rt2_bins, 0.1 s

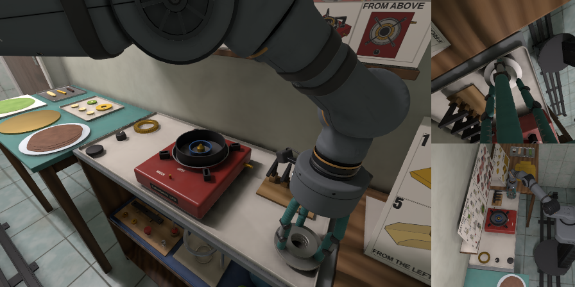R 542 -388 39, 0 0 -100, -96 -27 0, 66. Base. Camera 250 -372 434, 69 46 -56, 56 -83 0

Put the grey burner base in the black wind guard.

0 129 131 137 128 128 128 142 128 128 128
